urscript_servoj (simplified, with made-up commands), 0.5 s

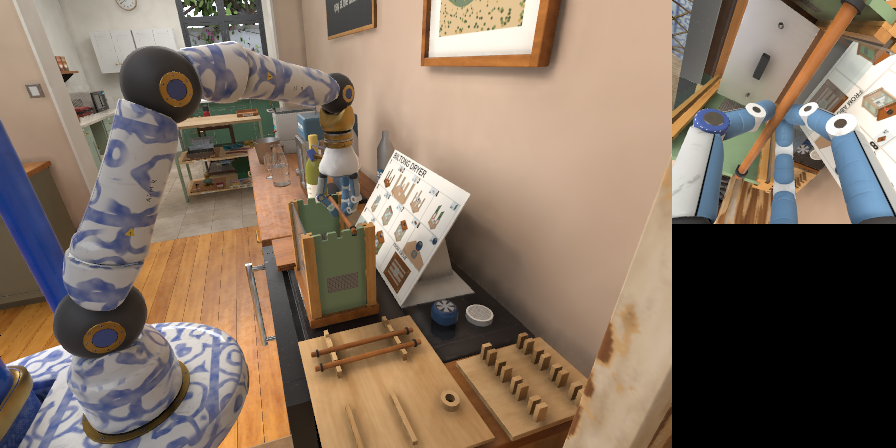R joints -19 22 11 82 -4 75 31, 491 223 225, 1 1 -100, 100 -1 0, 8, tips 0 -17 146, 7 5 146, -9 5 145. Torso joints 536. Base. Camera 303 -471 539, 21 87 -44, 96 -27 -6
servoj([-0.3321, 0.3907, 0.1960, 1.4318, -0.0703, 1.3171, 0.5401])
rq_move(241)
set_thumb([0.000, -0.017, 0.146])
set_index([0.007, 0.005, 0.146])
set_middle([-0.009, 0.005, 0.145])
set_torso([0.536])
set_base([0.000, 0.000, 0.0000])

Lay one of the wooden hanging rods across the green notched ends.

servoj([-0.3319, 0.3924, 0.1955, 1.4447, -0.0708, 1.3022, 0.5405])
rq_move(255)
set_thumb([0.000, -0.014, 0.145])
set_index([0.007, 0.003, 0.145])
set_middle([-0.009, 0.003, 0.145])
set_base([0.000, 0.000, -0.0001])
